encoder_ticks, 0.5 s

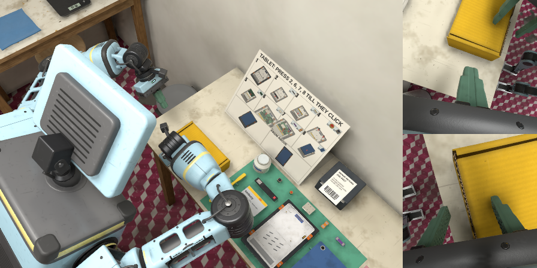R joints 130 17 -108 110 -100 58 6, 465 24 69, 21 25 -94, 98 -2 21, 64. L joints 98 50 -58 102 -81 80 -34, 529 184 153, 6 -55 -83, -99 -13 1, 0. Torso joints 376. Base. Camera 146 -500 1261, 32 39 -86, 77 -64 0
3522,2242,817,3294,911,2713,2116,64,3169,2620,1386,3211,1131,2961,1660,0,376,0,0,2048

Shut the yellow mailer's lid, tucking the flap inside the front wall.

3552,2268,847,3302,968,2741,2079,64,3170,2618,1386,3210,1132,2962,1659,0,375,0,0,2048
